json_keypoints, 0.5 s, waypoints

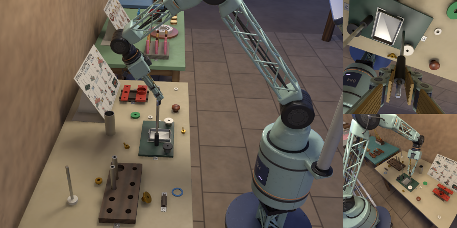R 586 -331 232, -51 0 -86, -1 -100 0, 20. Base. Camera 932 1166 1185, -22 -79 -57, -97 24 4
{"arm": {"points": [646.9, -331.1, 335.1, 586.0, -310.3, 231.7, 585.7, -350.8, 231.7]}, "base": [0.0, 0.0, 0.000]}

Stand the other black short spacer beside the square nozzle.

{"arm": {"points": [646.4, -330.6, 234.9, 586.7, -320.0, 130.8, 586.6, -340.4, 130.8]}, "base": [0.1, 0.1, 0.000]}
